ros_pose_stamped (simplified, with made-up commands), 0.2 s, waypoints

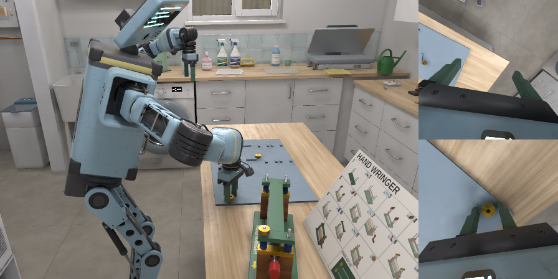R 348 -360 24, 0 0 -100, -79 -62 0, 40. L 388 304 335, 0 0 -100, 0 100 0, 110. Base. Camera -57 -1338 689, 29 88 -38, 95 -32 -1
right_pose: {position: {x: 0.3476, y: -0.3605, z: 0.0241}, orientation: {x: 0.899, y: -0.439, z: 0.001, w: 0.001}}
right_gripper: {position: 0.0402}
left_pose: {position: {x: 0.3879, y: 0.3042, z: 0.3353}, orientation: {x: 0.000, y: -1.000, z: -0.002, w: 0.001}}
left_gripper: {position: 0.1100}
base: {forward: 0.0000, left: 0.0000, turn_left: 0.000}

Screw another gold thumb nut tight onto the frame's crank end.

right_pose: {position: {x: 0.3476, y: -0.3606, z: 0.0243}, orientation: {x: 0.899, y: -0.439, z: 0.001, w: 0.001}}
right_gripper: {position: 0.0002}
left_pose: {position: {x: 0.3877, y: 0.3039, z: 0.3354}, orientation: {x: 0.000, y: -1.000, z: -0.003, w: 0.001}}
base: {forward: 0.0000, left: 0.0001, turn_left: 0.000}
